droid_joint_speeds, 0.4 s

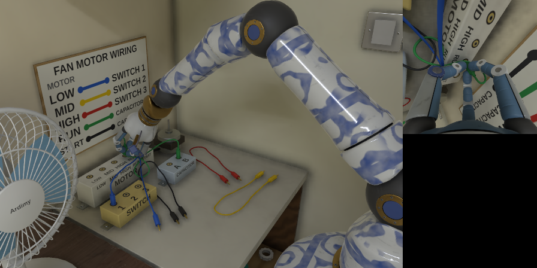R joints 13 47 4 83 22 13 -30, 748 -99 93, 62 1 -78, 78 -1 62, 9, tips 0 -16 147, 11 -1 143, -11 0 143. Torso joints 526. Base. Camera 74 531 586, 49 -75 -45, -83 -55 0

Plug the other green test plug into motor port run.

[0.02, 0.03, 0.02, -0.01, 0.00, -0.03, -0.02, 0.92, 0.000, -0.009, 0.002, 0.000, 0.000, 0.000, 0.000, 0.000, 0.000, 0.000, 0.000, 0.000, 0.000]
